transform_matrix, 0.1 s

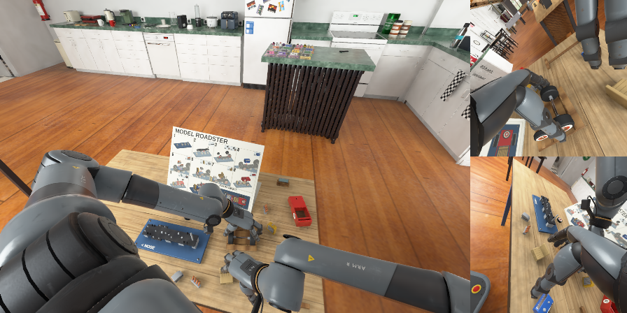R 282 167 106, -1 1 -100, 18 98 1, 96, tips 17 -13 122, 29 106 123, 6 107 125, -18 107 121. L 426 263 55, 1 1 -100, -57 82 0, 96, tips 16 13 122, 29 -105 124, 6 -107 124, -13 -40 66. Base. Head 38 41. Camera 117 52 758, 59 47 -65, 62 -79 0
right matrix: -0.984 0.179 -0.006 0.282 0.179 0.984 0.010 0.167 0.008 0.008 -1.000 0.106; gripper: 0.096; thumb: 0.017 -0.013 0.122; index: 0.029 0.106 0.123; middle: 0.006 0.107 0.125; ring: -0.018 0.107 0.121
left matrix: -0.821 -0.572 0.007 0.426 -0.571 0.821 0.010 0.263 -0.011 0.004 -1.000 0.055; gripper: 0.096; thumb: 0.016 0.013 0.122; index: 0.029 -0.105 0.124; middle: 0.006 -0.107 0.124; ring: -0.013 -0.040 0.066
base: 0.000 0.000 0.000
head: 0.666 0.714

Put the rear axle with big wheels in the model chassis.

right index: 0.029 0.106 0.124
left matrix: -0.821 -0.572 0.007 0.426 -0.571 0.821 0.011 0.263 -0.012 0.005 -1.000 0.055; gripper: 0.082; thumb: 0.016 0.002 0.124; index: 0.029 -0.102 0.124; middle: 0.006 -0.101 0.124
